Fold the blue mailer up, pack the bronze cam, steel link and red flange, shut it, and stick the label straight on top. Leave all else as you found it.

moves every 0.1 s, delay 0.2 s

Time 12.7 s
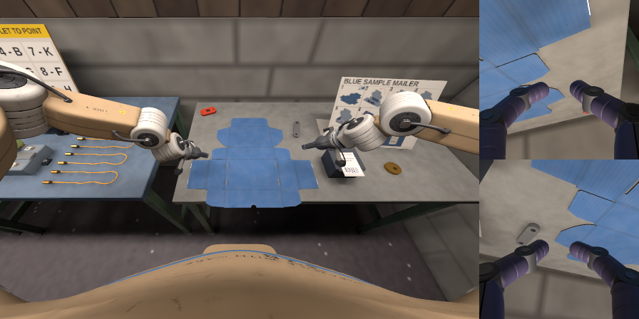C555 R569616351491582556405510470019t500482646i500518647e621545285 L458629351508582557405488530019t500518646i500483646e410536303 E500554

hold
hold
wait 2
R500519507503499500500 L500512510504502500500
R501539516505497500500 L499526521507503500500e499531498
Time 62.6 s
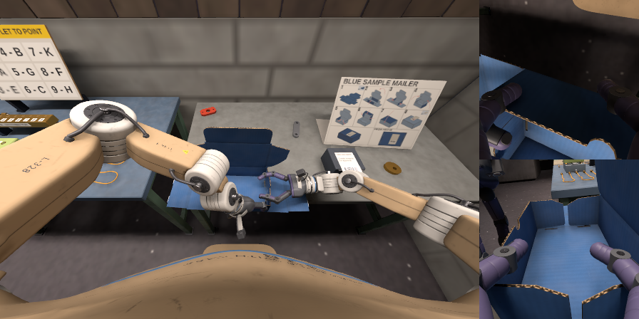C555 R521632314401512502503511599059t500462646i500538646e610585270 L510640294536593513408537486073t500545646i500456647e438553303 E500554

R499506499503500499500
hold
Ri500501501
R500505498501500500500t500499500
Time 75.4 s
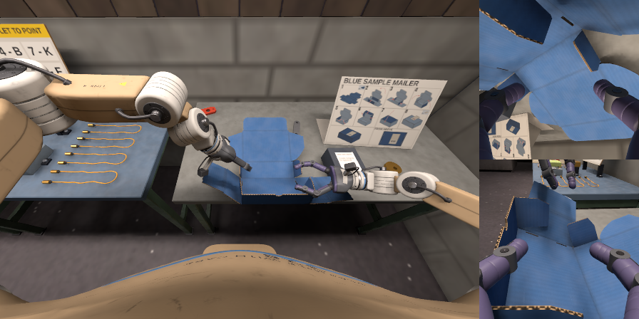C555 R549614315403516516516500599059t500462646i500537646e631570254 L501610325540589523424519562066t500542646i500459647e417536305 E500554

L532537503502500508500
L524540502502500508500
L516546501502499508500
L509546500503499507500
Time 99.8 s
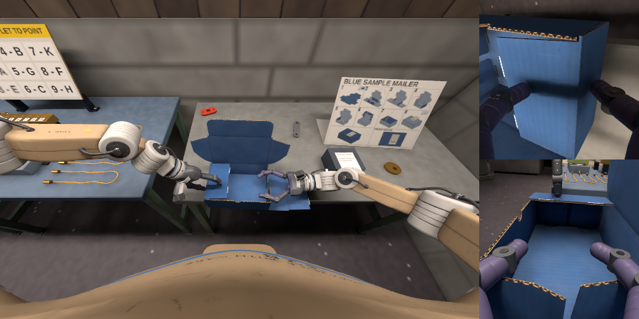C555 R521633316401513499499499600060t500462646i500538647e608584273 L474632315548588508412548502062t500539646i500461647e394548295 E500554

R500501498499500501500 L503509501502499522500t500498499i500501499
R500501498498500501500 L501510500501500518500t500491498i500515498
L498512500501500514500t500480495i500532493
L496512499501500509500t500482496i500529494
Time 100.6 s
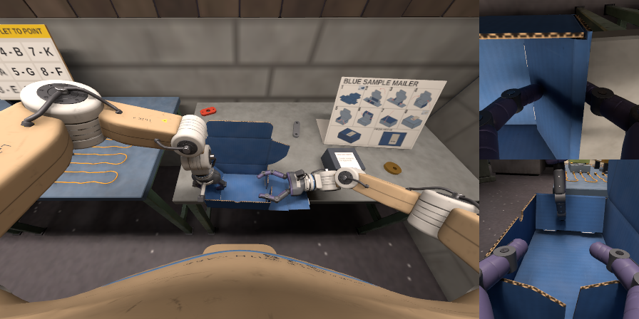C555 R521633316401513499499501600059t500461646i500538647e607584273 L473641317500599510400500502029t500523643i500478643e427545305 E500554

L500507498i500513497
Ri500501500 L498508498500500499500t500485496i500515496
Rt500500501 Lt500488497
R499501499 L497507498t500485495i500521493
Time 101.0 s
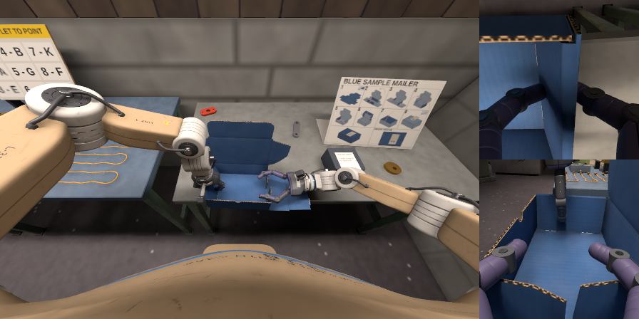C555 R521633316401513499499501600059t500461646i500537646e607584274 L473643318500599511400500502019t500516643i500481643e427546305 E500554

Ri500501501 Lt500484494i500522492
L496506498t500483493i500523491
Rt500501500 Li500524491
L496506498t500482492i500525490
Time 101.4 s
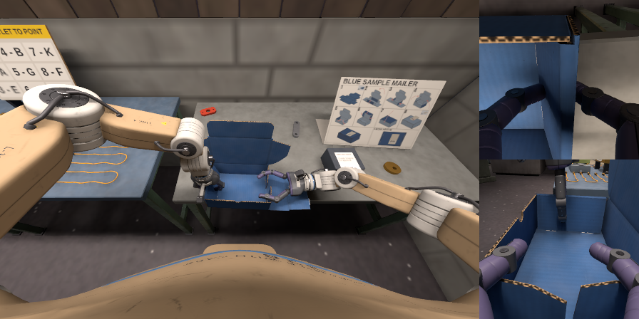C555 R521633316401513499499501600060t500461646i500537646e607584274 L472643318501599511400501502018t500516643i500481643e426546305 E500554

L495505498i500526489
L495505498
Rt500500499 L495505498t500482492i500529488
L495505498t500481491i500530487
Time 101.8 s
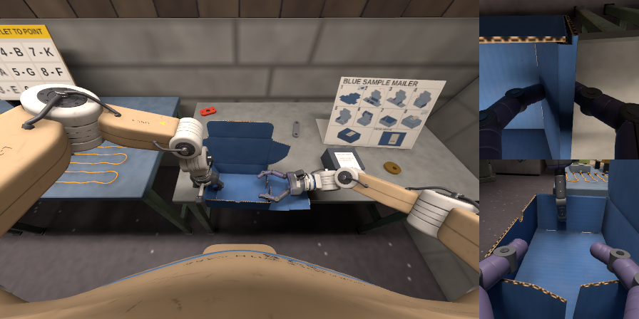C555 R520633316401513499499501600060t500462646i500538647e607584274 L471643318501599511400501502017t500514643i500481643e425546305 E500554

Li500532486
L495505498t500480490i500533484
hold
Lt500479489i500535483
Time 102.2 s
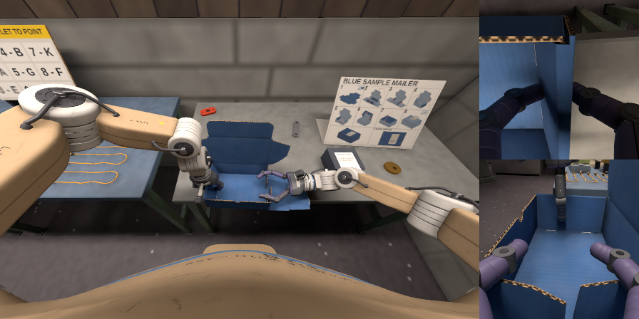C555 R520633316401513499499501600060t500462645i500538647e607584274 L471643318502599511400501502017t500513643i500480643e424546305 E500554

Ri500500499 Li500536482
Rt500500501 Lt500478488i500537481
hold
hold
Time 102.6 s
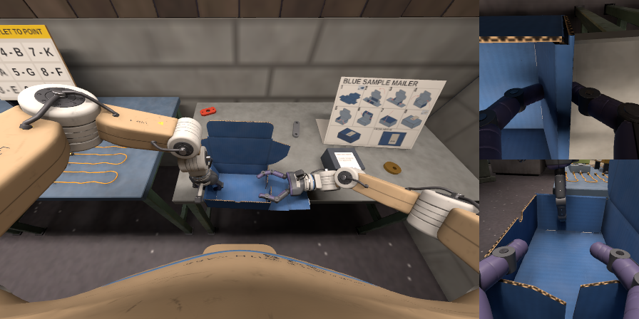C555 R520633316401513499499501600059t500462645i500538647e607584274 L471643318502599511400501502017t500513643i500480643e424546305 E500554

hold
hold
Ri500500501
hold
hold
hold
Rt500501500
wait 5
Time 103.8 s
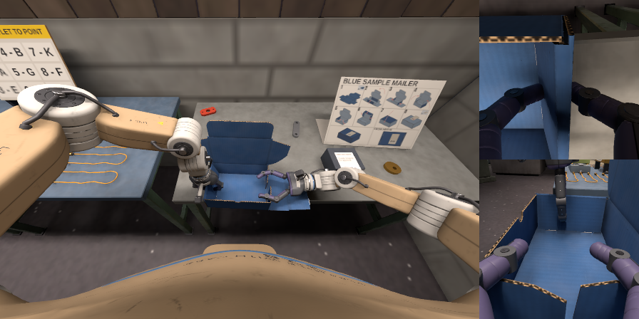C555 R520633316401513499499501600059t500462646i500538647e607584274 L471643318502599511400502502016t500513643i500480643e424546305 E500554

Rt500500499
hold
Ri500500499
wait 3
L496503498
Rt500500501 L497501498500501501500
Ri500501501 L497499498500502501500
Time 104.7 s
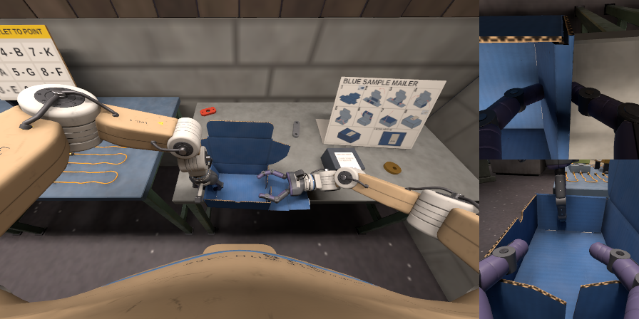C555 R520633316401513499499501600059t500462645i500537646e607584274 L471643318502599511400502502016t500513643i500480643e424546305 E500554

L498498498
L499498498
L499498498
Lt500475487i500534481
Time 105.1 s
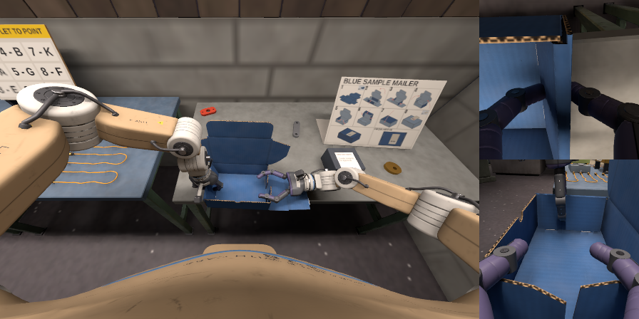C555 R520633316401513499499501600060t500462646i500538647e607584273 L471642317501599511400501504014t500513643i500483643e424546305 E500554

L500498498500501500500t500475487i500530483
hold
hold
hold
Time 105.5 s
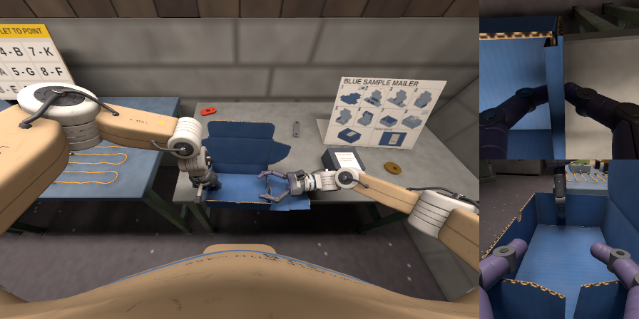C555 R521633316401513499499501600061t500461646i500538647e608584273 L471642317501599511400500504003t500510642i500491641e425545305 E500554

L501499499
Lt500479489i500527485
Lt500485493i500519491
Ri500499499 Lt500488495i500514494
L501501499t500490496i500510496
Rt500501499 L500503499t500492497i500507498
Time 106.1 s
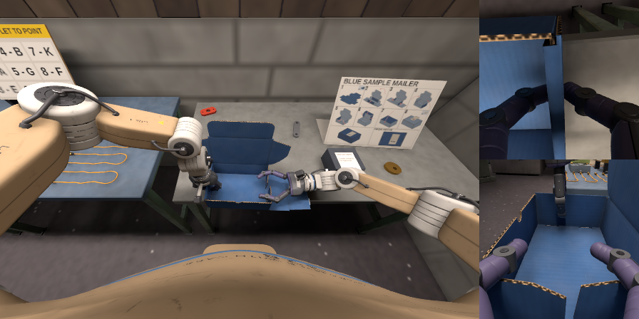C555 R521633316401513499499501600060t500461646i500538647e608584273 L471642317501599511400500504003t500510643i500490642e425545305 E500554

L500504499t500493497i500505498
L500505499t500494498i500504499e503501500
L500507499t500495498i500504499
Ri500500501 L500507499t500497499i500503500
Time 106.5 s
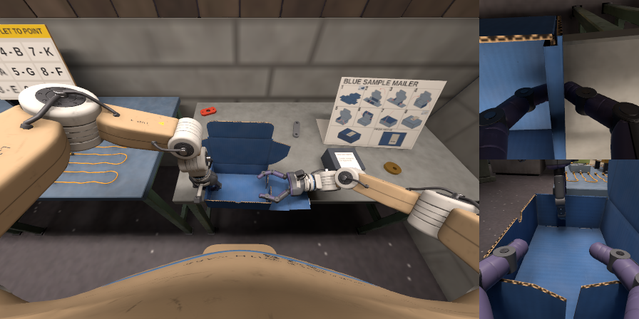C555 R521633316401513499499501600058t500462646i500537646e608584274 L471643317501599511400500505005t500510644i500489643e425546305 E500554

L500505498t500499500i500501500
Rt500500501i500501501 Lt500501500i500499500
Lt500502500i500498500
hold
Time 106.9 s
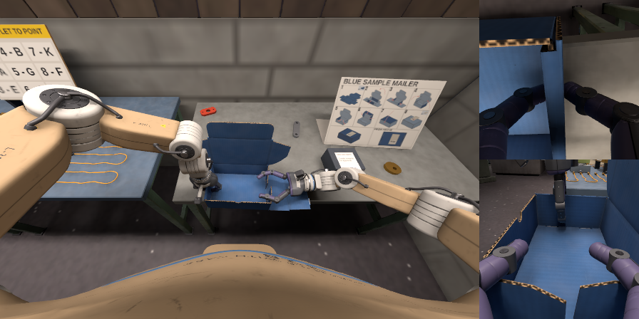C555 R521633316401513499499501600058t500462645i500537647e607584273 L471645317501599511400500505006t500510644i500488643e426546305 E500554

Ri500501500
Li500501499
Li500502499
L499497499
L499488500i500501500
L499477500t500500499
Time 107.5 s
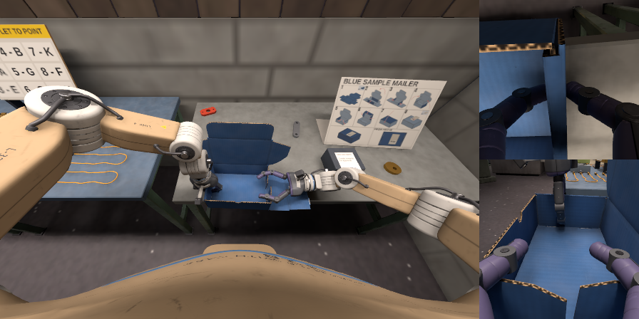C555 R521633316401513499499501600059t500462646i500538647e607584273 L471646317501599511400500505009t500513644i500487643e426547305 E500554

Ri500501499 L500464502i500501500
L500457503
L496465503
L493479502t500499500
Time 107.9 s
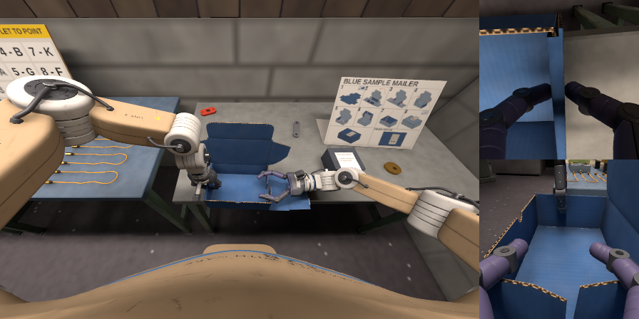C555 R521633316401513499499501600059t500462646i500537647e607584273 L471637318501599511400501505009t500513643i500487643e424541305 E500554

L494489501t500504502i500497502
L496495501t500506503i500495503
Rt500500499 L496499500t500506502i500494503
L496499500t500504501i500495502
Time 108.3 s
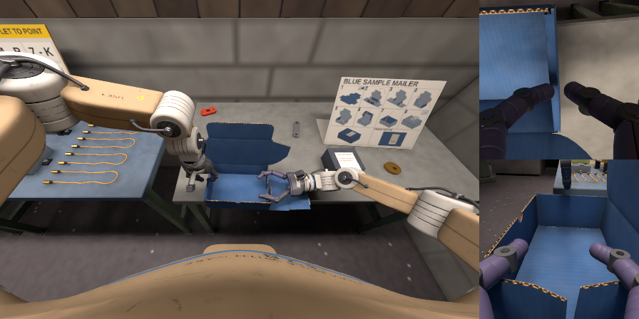C555 R521633316401513499499501600059t500462646i500537646e607584273 L469626319501599511400501504010t500514644i500487643e421534305 E500554

L495500500
Rt500499500i500502501 L495502501
L496502500
L497502500i500499500
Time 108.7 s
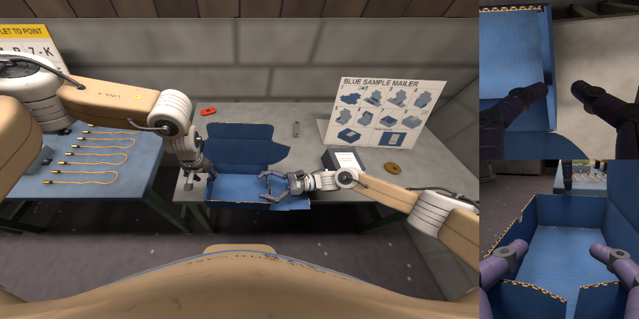C555 R521633316401513499499501600058t500462645i500537646e607584273 L468626319501599511400500505022t500520646i500481646e420534305 E500554

L498505499
Rt500499501 L499508499
L500509499
L499511499
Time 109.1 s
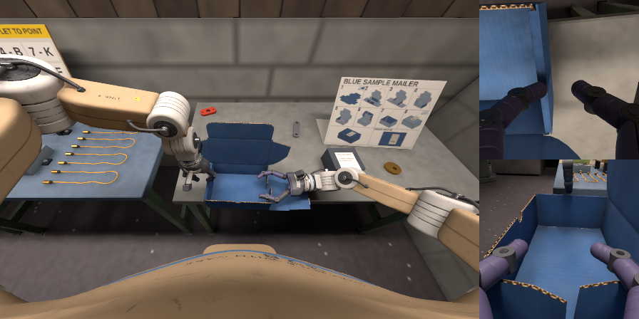C555 R521633316401513499499501600060t500462646i500538647e607584273 L466628320501599511400500504023t500520646i500480646e419535305 E500554

R496501499 Li500497503
R493502500i500500499 Li500494505
R493502500 L496502498i500493506
R496501499t500493500i500506500 L497496498i500492507e505494501
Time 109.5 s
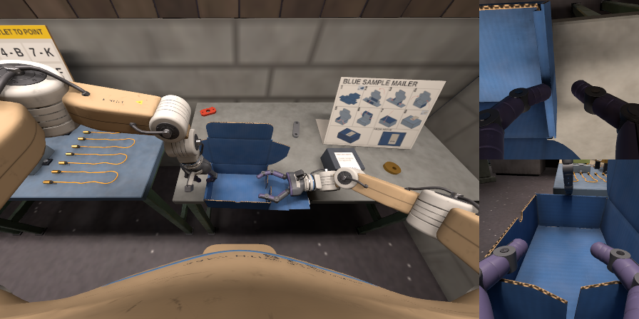C555 R520633316401513499499501600061t500461646i500539647e606584274 L467630320502599511400502505019t500520646i500485642e419537306 E500554

R497500499t500493500i500508500 L504490497i500492506
R498499499t500493500i500509500 L510486496t500507500i500485504
R499496498t500496499 L508489497t500518500i500478499
R500492498t500497499i500505499 Lt500523500i500479497
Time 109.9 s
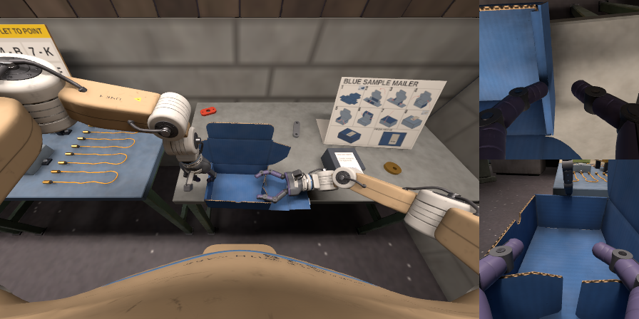C555 R519633316401513498499501600069t500456646i500541647e607584274 L468627320501599511400501505024t500520646i500479648e420534305 E500554

R500486499i500501500 Li500486497
R500483499t500505500i500492500
R501487499t500501500i500499500 Li500498500
R502493499t500505500i500494500
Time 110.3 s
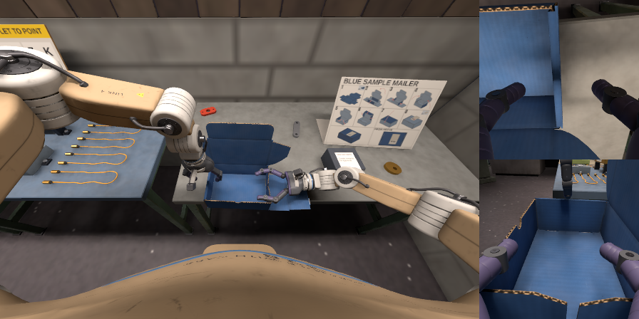C555 R519630315401513499499501600079t500452646i500548646e608584272 L470625319501599511400500505068t500542646i500457647e422533305 E500554

R504495499t500500501i500501500
R509495498
R525494495t500499500
R537492493
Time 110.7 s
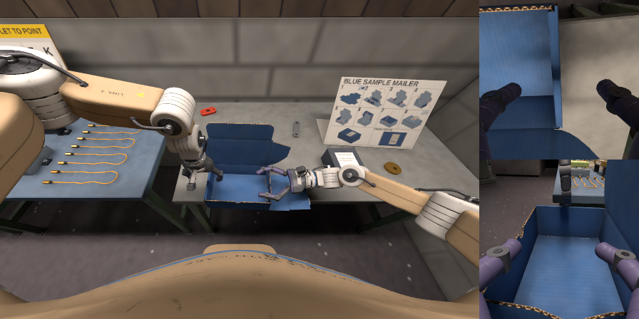C555 R520627315401512499499502600070t500456646i500543646e611583271 L470625319501599511400500505073t500544646i500455647e422533305 E500554

R528493494
hold
hold
hold
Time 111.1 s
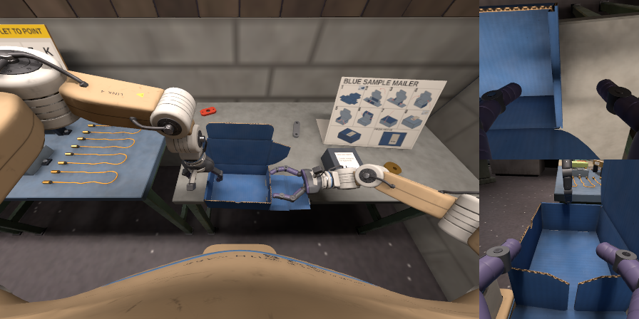C555 R532624314401513499499501600072t500455646i500544646e617579268 L470625319501599511400500505073t500544646i500455647e422533305 E500554

hold
hold
R509503490510498492500t500488500i500512500 L510498500502501500500
R518508481520495484500t500482500i500520500 L520498502504503500500
